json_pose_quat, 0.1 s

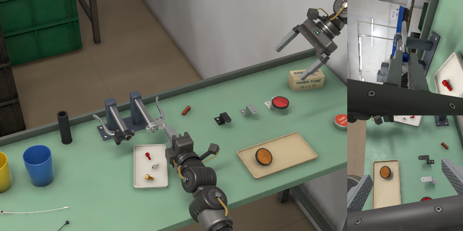R 410 -473 294, 56 48 -68, 75 -64 16, 110. L 698 -253 111, 70 -72 -5, 0 7 -100, 11. Camera 252 867 1305, 26 -68 -68, -93 -36 0
{"right": {"position": [0.410, -0.473, 0.294], "rotation": [0.096, -0.817, -0.413, -0.390], "gripper": 0.110}, "left": {"position": [0.698, -0.253, 0.111], "rotation": [0.274, -0.257, 0.676, -0.634], "gripper": 0.011}}

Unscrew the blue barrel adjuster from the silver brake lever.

{"left": {"position": [0.697, -0.253, 0.110], "rotation": [0.147, -0.387, 0.613, -0.673], "gripper": 0.000}}
